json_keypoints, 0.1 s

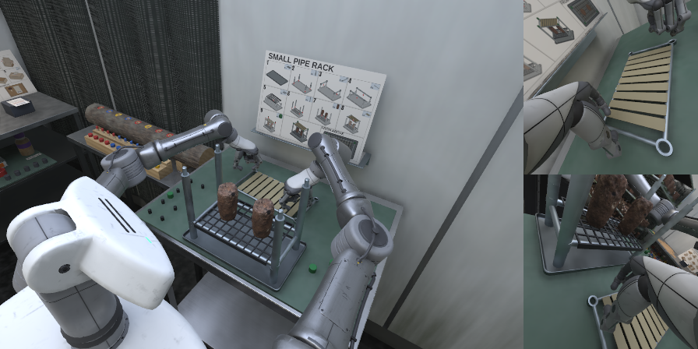R 698 2 57, 1 0 -100, -64 77 -1, 19, tips 16 26 122, 17 75 123, 7 47 81, -11 43 72. L 794 264 54, 0 -1 -100, -64 76 0, 19, tips 16 -26 122, 17 -75 123, 7 -47 80, -11 -44 71. Base. Camera -1 -262 745, 69 40 -60, 52 -85 4
{"right": {"points": [697.1, 2.0, 177.1, 710.3, -13.2, 57.2, 685.3, 16.6, 57.0], "thumb": [15.7, 26.1, 122.2], "index": [17.4, 75.5, 123.3], "middle": [6.6, 46.8, 80.6], "ring": [-10.9, 43.3, 71.6]}, "left": {"points": [794.1, 264.4, 174.0, 781.5, 278.8, 53.9, 806.9, 248.6, 54.1], "thumb": [15.6, -25.7, 121.8], "index": [17.5, -75.4, 123.4], "middle": [6.6, -47.2, 80.0], "ring": [-10.6, -43.5, 71.3]}, "base": [0.0, 0.0, 0.000]}

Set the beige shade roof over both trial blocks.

{"right": {"points": [691.2, -7.6, 155.1, 704.3, -22.8, 35.2, 679.1, 7.3, 35.0], "thumb": [15.5, 25.4, 122.1], "index": [17.3, 75.4, 123.8], "middle": [5.9, 46.9, 80.3], "ring": [-10.1, 43.3, 71.2]}, "left": {"points": [820.5, 262.8, 160.6, 807.9, 277.1, 40.5, 833.0, 247.3, 40.7], "thumb": [15.1, -26.1, 121.4], "index": [17.1, -75.3, 123.5], "middle": [6.6, -47.5, 80.3], "ring": [-11.4, -43.5, 71.5]}, "base": [-0.1, 0.1, 0.000]}
